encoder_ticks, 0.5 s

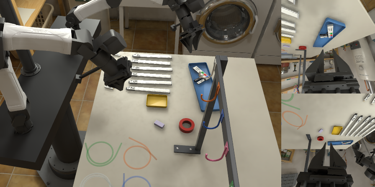R joints 22 1 104 41 92 14, 410 -153 191, 53 17 -83, -16 98 10, 14. L joints 5 58 39 44 63 -31, 666 191 120, 52 -50 -70, 71 70 2, 29. Camera 605 -838 961, -11 65 -75, 99 17 0
2300,2061,3233,2510,3098,2207,14,2103,2709,2493,2551,2765,1691,29

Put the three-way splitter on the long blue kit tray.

done
